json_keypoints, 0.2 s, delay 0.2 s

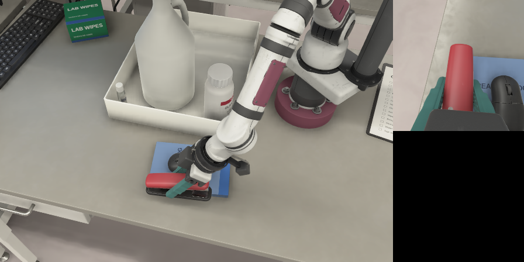R 479 39 92, 36 -35 -86, -69 -72 0, 35. Camera 682 401 826, -36 -49 -79, -81 59 0
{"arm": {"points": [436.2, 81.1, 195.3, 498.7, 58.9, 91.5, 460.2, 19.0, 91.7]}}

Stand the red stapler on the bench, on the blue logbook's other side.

{"arm": {"points": [486.5, -10.3, 204.1, 547.2, -35.9, 101.4, 517.4, -68.3, 101.3]}}
